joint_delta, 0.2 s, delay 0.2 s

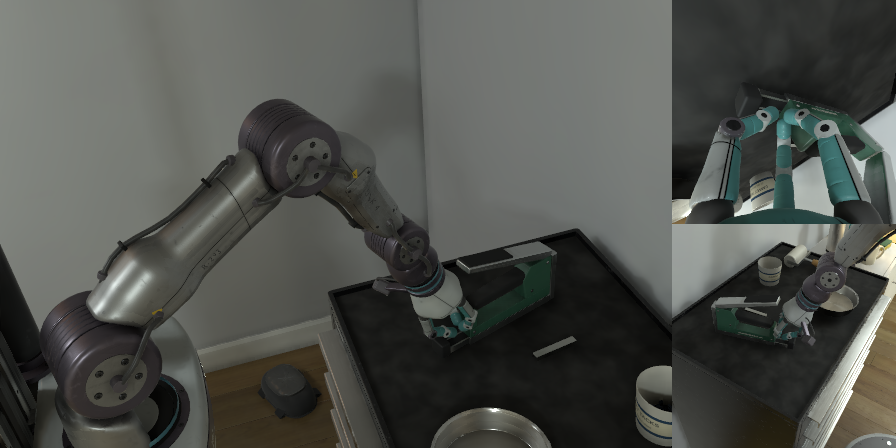R joints -19 54 99 1 1, 521 157 39, 40 14 -90, 86 27 43, 5, tips 0 -13 123, 6 4 123, -6 3 123. Torso joints 795. Camera 214 -641 837, 15 81 -57, 96 -25 -11

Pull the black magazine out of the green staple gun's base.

R501484528487499501i500501501m499501501
